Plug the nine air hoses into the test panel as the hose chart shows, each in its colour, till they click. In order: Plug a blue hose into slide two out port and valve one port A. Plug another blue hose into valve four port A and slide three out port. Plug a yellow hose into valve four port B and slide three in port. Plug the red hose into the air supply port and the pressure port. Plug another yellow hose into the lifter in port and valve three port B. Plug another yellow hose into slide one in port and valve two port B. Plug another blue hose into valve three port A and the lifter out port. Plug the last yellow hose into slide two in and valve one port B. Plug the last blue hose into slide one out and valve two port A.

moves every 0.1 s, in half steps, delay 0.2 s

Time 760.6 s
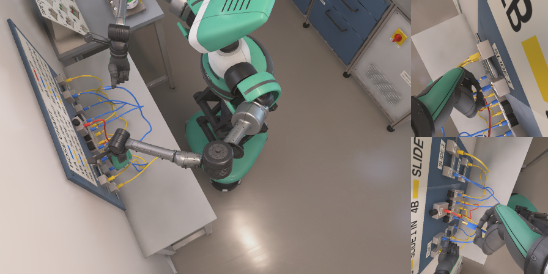C568 R411761400493551414473582551000t518537607i519553609m507545563r490543555l478542551e427731509 L402791344439566545468428562000t517463606i519446608m507455562r490457556l478458551e505736323

L480496489
hold
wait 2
L491496493e501492502
L499496498
L503498501
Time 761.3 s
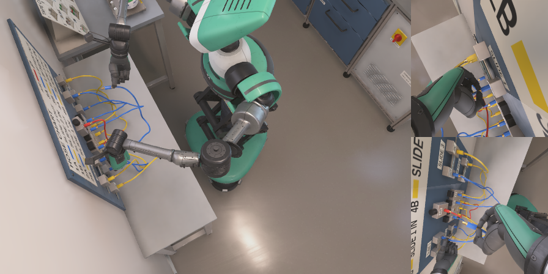C568 R411760400493551414473582551000t518537607i519553609m507545563r490543555l478542551e427731509 L401791343439566545468428562000t517462606i519446608m507455562r490457556l478458551e504736323

L505498502
L505498502
hold
hold
hold
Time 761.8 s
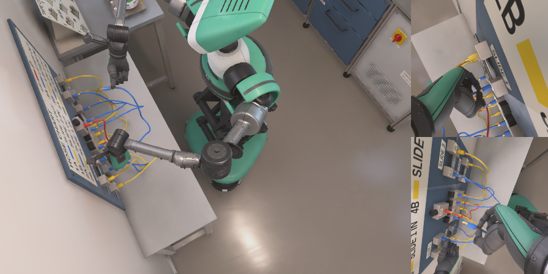C568 R410761399493551414473582551000t518537607i519553609m507545563r490543555l478542551e427731509 L402791344439565545468428562000t517462606i519447608m507455562r490457556l478458551e506735322

L506498504
L509498505
Li505521484
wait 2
R496530495499498498500 L503498503t503481487i504518486m500501501
R489564489500498494500 L501498502t502491494i502507493m500501505r500500503l501502502
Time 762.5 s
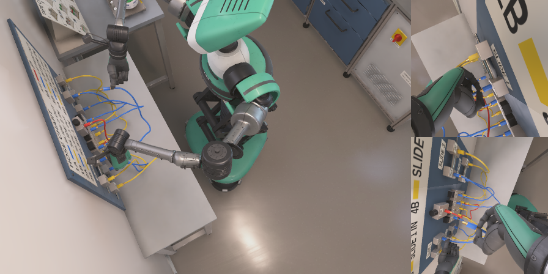C568 R409761399493551414473582551000t518537607i519553609m507545563r490543555l478542551e427731509 L402791344439565545468428562000t517462606i519447608m507455562r490457556l478458551e506735322

R481590484502498490500t502517490i504484488 L503498503t501503500i499494499m499501508r500504506l501503505
R478596483502496490500t502519488i504482486e486528486 L506498504t500509502i498489500m499499508r500503508l501502508
R477602481502496490500t503521486i505480484e485528478 L508498503t500510502i497488500m500500506r500502506
R477602481502496490500t503523485i505479483e484532476 L509496501i498492500m500501504r500500504l500500503
R476596478501498491500t503523484i505478482e484532472 L515480489t500502499i499498500l500500501
